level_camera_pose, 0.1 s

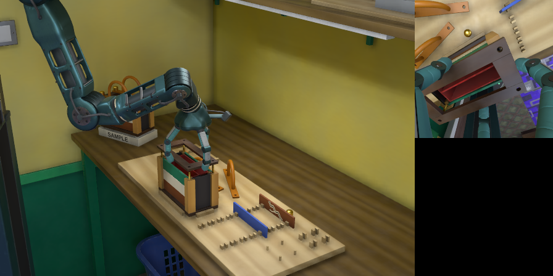R -43 641 1368, 0 100 -1, -47 -1 -88, 106, tips 0 -62 153, 52 30 153, -54 31 152. Base. Camera 813, 0 39 92, 100 1 0
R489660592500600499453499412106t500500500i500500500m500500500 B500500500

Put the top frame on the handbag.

R489661592500600498453498412092t500511500i484490499m518490500
